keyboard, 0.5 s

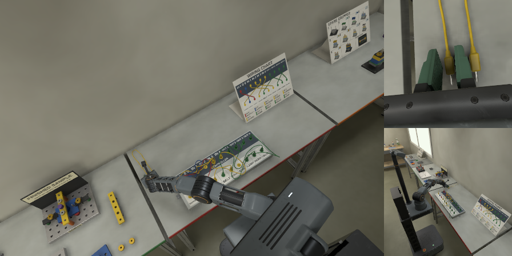R -433 1262 578, -42 71 56, 80 -1 60, 21. Base. Camera 1287, -11 81 58, 99 13 0

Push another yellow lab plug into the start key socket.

> x21
